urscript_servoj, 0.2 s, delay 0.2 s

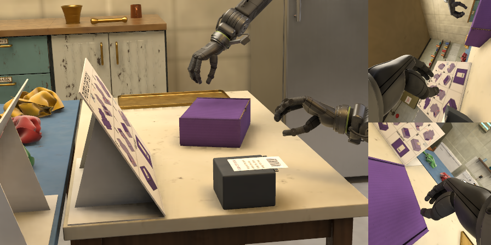R joints 84 31 -116 86 50 -20 46, 588 -56 148, 10 10 -99, 75 65 14, 19, tips 13 23 105, 18 53 105, 3 55 105, -10 54 102, -23 52 92. L joints -52 51 -9 111 59 51 -55, 320 347 128, 87 24 -44, -50 47 -73, 26, tips 13 -20 104, 17 -58 106, 4 -59 105, -10 -59 102, -23 -60 92. Torso joints 766. Base. Camera 214 1699 497, 23 -94 -26, -97 -23 -3
servoj([1.4596, 0.5392, -2.0179, 1.5057, 0.8779, -0.3553, 0.8011]) # right
rq_move(196) # right
set_thumb([0.013, 0.023, 0.105]) # right
set_index([0.018, 0.053, 0.105]) # right
set_middle([0.003, 0.055, 0.105]) # right
set_ring([-0.010, 0.054, 0.102]) # right
set_little([-0.023, 0.052, 0.092]) # right
servoj([-0.9063, 0.8970, -0.1518, 1.9359, 1.0364, 0.8964, -0.9539]) # left
rq_move(173) # left
set_thumb([0.013, -0.020, 0.104]) # left
set_index([0.017, -0.058, 0.106]) # left
set_middle([0.004, -0.059, 0.105]) # left
set_ring([-0.010, -0.059, 0.102]) # left
set_little([-0.023, -0.060, 0.092]) # left
set_torso([0.766])
set_base([0.000, 0.000, 0.0000])

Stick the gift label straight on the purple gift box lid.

servoj([1.4707, 0.5292, -2.0314, 1.4948, 0.9010, -0.3520, 0.7874]) # right
rq_move(240) # right
set_thumb([0.013, 0.031, 0.105]) # right
set_index([0.018, 0.045, 0.105]) # right
set_middle([0.003, 0.048, 0.105]) # right
set_ring([-0.010, 0.046, 0.102]) # right
set_little([-0.023, 0.044, 0.092]) # right
servoj([-0.9252, 0.8019, -0.1607, 1.8128, 1.0872, 1.1019, -0.6888]) # left
set_index([0.017, -0.058, 0.105]) # left
set_little([-0.023, -0.061, 0.092]) # left
set_base([0.000, 0.000, -0.0001])
